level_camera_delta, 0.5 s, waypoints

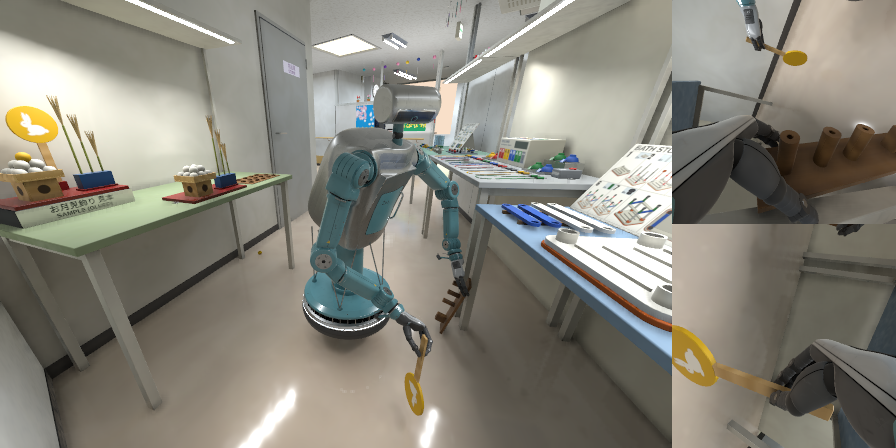R 285 723 620, 11 54 -83, 97 11 20, 2, tips 15 37 124, 21 54 126, 4 54 125. L 626 746 1010, 42 88 -20, 36 4 93, 96, tips 15 10 124, 21 -103 125, 4 -103 125. Base. Camera 1036, -1 37 93, 100 1 0

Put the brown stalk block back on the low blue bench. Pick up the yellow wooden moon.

R500500500500500500498t501520492i500485493m501494497 L468434515500500500500t500500500i500500500m500500500 B500500500
